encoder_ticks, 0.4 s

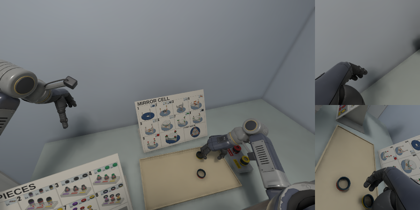R joints 80 39 -58 83 71 -98 -79, 405 -366 102, 0 -1 -100, 39 92 0, 50, tips 15 15 125, 23 79 126, 6 79 126, -10 41 66, -22 39 59. L joints 39 77 -52 92 51 -98 34, 568 210 364, 0 0 -100, -100 0 0, 96, tips 15 12 123, 21 -106 124, 4 -106 125, -13 -107 122, -28 -104 102. Torso joints 684. Base. Camera 117 -21 716, 75 -19 -63, -24 -97 0
2953,2492,1383,2992,2852,930,1147,50,15,15,125,23,79,126,6,79,126,-10,41,66,-22,39,59,2488,2928,1456,3097,2623,929,2436,96,15,12,123,21,-106,124,4,-106,125,-13,-107,122,-28,-104,102,684,0,0,2048

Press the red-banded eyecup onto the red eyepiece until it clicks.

2993,2398,1303,3052,2799,914,1079,50,15,14,125,23,79,126,6,79,126,-10,41,66,-21,40,59,2487,2927,1455,3097,2622,930,2436,96,15,12,123,21,-106,124,4,-106,125,-13,-107,122,-28,-104,102,684,0,0,2048
